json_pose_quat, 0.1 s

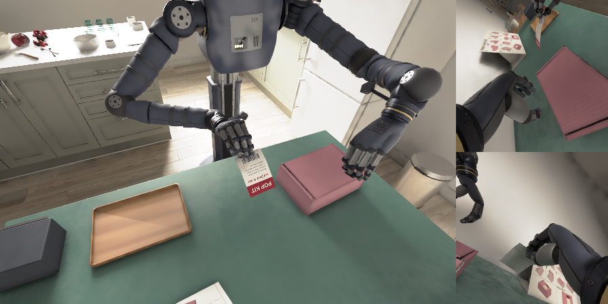R 511 -169 1014, 94 5 -34, 34 2 94, 0, tips 15 43 124, 20 54 125, 4 53 125, -12 50 121, -27 50 109. L 656 75 1003, 21 -1 -98, -8 100 -3, 40, tips 15 -19 124, 21 -74 125, 4 -74 125, -13 -75 122, -28 -77 109. Base. Camera 877 -373 1419, -67 26 -70, 37 93 0
{"right": {"position": [0.511, -0.169, 1.014], "rotation": [0.395, 0.563, 0.595, 0.415], "gripper": 0.000, "thumb": [0.015, 0.043, 0.124], "index": [0.020, 0.054, 0.125], "middle": [0.004, 0.053, 0.125], "ring": [-0.012, 0.050, 0.121], "little": [-0.027, 0.050, 0.109]}, "left": {"position": [0.656, 0.075, 1.003], "rotation": [0.104, -0.042, 0.994, -0.008], "gripper": 0.040, "thumb": [0.015, -0.019, 0.124], "index": [0.021, -0.074, 0.125], "middle": [0.004, -0.074, 0.125], "ring": [-0.013, -0.075, 0.122], "little": [-0.028, -0.077, 0.109]}, "base": [0.000, 0.000, 0.000]}

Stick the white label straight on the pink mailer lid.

{"right": {"position": [0.519, -0.119, 1.013], "rotation": [0.394, 0.562, 0.597, 0.416], "thumb": [0.016, 0.053, 0.120], "index": [0.020, 0.048, 0.123], "middle": [0.004, 0.049, 0.123]}, "left": {"middle": [0.004, -0.075, 0.125], "little": [-0.027, -0.077, 0.109]}}
